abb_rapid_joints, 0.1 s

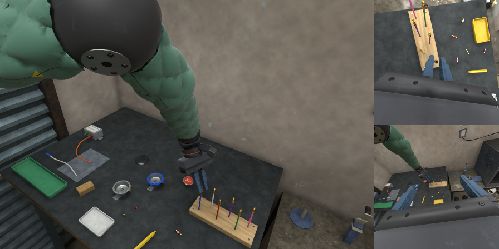R joints 46 47 -24 137 -108 63 11, 636 -122 560, 53 78 -34, 83 -55 5, 110. L joints 109 -15 142 101 100 65 33, 787 341 142, 24 -43 -87, -88 -48 0, 15. Torso joints 818. Camera 648 -154 727, 12 83 -54, 99 -11 6
T_ROB_R: MoveAbsJ [46.3,47.3,-24.0,136.8,-107.7,62.7,11.4], vmax, fine, tool0;
T_ROB_R: g_MoveTo 110.0;
T_ROB_L: MoveAbsJ [109.1,-15.0,142.3,101.3,99.9,64.8,32.9], vmax, fine, tool0;
T_ROB_L: g_MoveTo 14.8;
Set_torso [818.1];

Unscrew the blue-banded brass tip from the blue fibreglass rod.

T_ROB_R: MoveAbsJ [46.2,47.4,-23.9,136.9,-107.6,62.6,11.4], vmax, fine, tool0;
T_ROB_L: MoveAbsJ [106.2,-14.1,139.2,93.0,83.8,74.0,17.6], vmax, fine, tool0;
